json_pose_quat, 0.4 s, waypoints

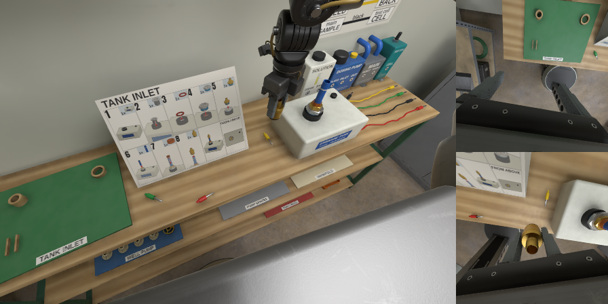R 490 -279 238, 0 1 -100, 48 -88 -1, 38. L 355 534 381, 0 0 -100, 0 -100 0, 110. Base. Camera 119 -21 641, 55 -17 -82, -30 -95 0
{"right": {"position": [0.490, -0.279, 0.238], "rotation": [0.004, -0.969, -0.249, 0.001], "gripper": 0.038}, "left": {"position": [0.355, 0.534, 0.381], "rotation": [0.001, 1.000, 0.000, 0.000], "gripper": 0.110}, "base": [0.000, 0.000, 0.000]}

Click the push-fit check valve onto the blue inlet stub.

{"right": {"position": [0.525, -0.410, 0.305], "rotation": [0.002, -0.969, -0.248, 0.001], "gripper": 0.029}}
